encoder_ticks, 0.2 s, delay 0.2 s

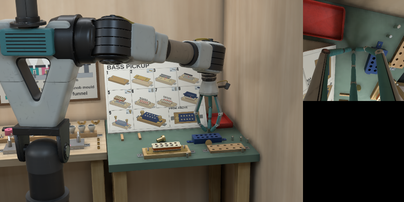R joints 71 44 -80 60 79 -80 -158, 671 -449 20, -1 -1 -100, -100 10 1, 17, tips 0 -15 199, 13 8 199, -13 7 199. Torso joints 440. Base. Camera -1154 -473 653, 95 13 -27, 13 -99 -3
2854,2546,1135,2732,2948,1139,248,17,0,-15,199,13,8,199,-13,7,199,440,0,0,2048

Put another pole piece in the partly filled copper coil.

2854,2546,1135,2733,2948,1139,248,6,0,-9,199,9,5,199,-8,4,199,440,0,0,2048
